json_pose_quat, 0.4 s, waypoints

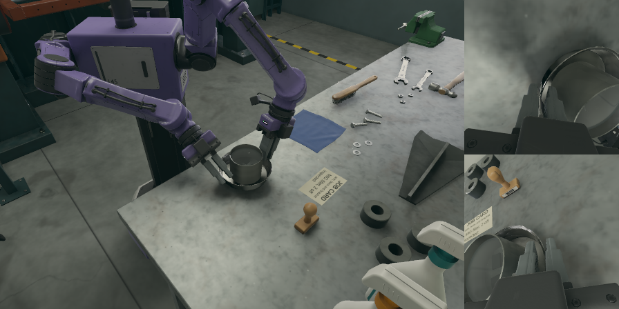R 480 349 50, 47 67 -58, 60 -72 -34, 15. L 381 459 46, 21 -25 -95, 61 -72 32, 13. Camera 1023 405 618, -74 -5 -67, -6 100 -1
{"right": {"position": [0.480, 0.349, 0.050], "rotation": [0.295, -0.859, -0.230, -0.351], "gripper": 0.015}, "left": {"position": [0.381, 0.459, 0.046], "rotation": [0.153, 0.927, 0.338, 0.055], "gripper": 0.013}}

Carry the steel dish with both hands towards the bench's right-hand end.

{"right": {"position": [0.477, 0.351, 0.036], "rotation": [0.295, -0.859, -0.229, -0.351]}, "left": {"position": [0.383, 0.455, 0.031], "rotation": [0.154, 0.927, 0.337, 0.056]}}
